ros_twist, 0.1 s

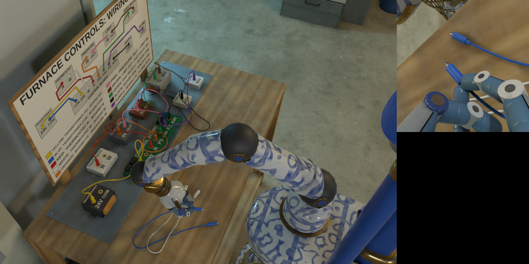R 407 124 919, -49 -24 -84, 76 35 -55, 13, tips 0 29 103, 8 2 144, -7 2 144. Base. Camera 138 685 2071, 26 -58 -77, -91 -41 1

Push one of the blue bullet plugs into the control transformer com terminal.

twist: {linear: {x: 0.000, y: 0.000, z: 0.000}, angular: {x: 0.00, y: 0.00, z: 0.00}}
gripper: {position: 0.009}
thumb: {thumb_x: 0.000, thumb_y: 0.000, thumb_z: 0.000}
index: {index_x: 0.000, index_y: 0.000, index_z: 0.000}
middle: {middle_x: 0.000, middle_y: 0.000, middle_z: 0.000}
cmd_vel: {linear: {x: 0.000, y: 0.000}, angular: {z: 0.00}}
